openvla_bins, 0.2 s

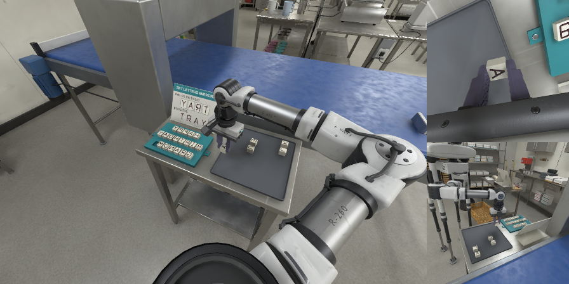R 40 17 665, 0 69 72, -83 -40 39, 25. Base. Head 2 46. Camera 559, 0 -70 -72

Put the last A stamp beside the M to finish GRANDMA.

83 119 135 127 168 171 0 128 128 128 128 128
